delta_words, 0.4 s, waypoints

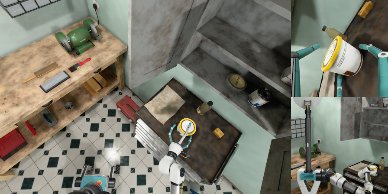R 370 934 237, 55 19 82, -11 98 -16, 139, tips 0 -76 200, 66 38 200, -66 38 200. Base. Camera 1950, 9 89 45, 100 -10 0

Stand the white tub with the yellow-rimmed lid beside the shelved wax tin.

R right 5 down 2 away 6 tipaway 0 open 1t500500500i500500500m501500500 B500500500
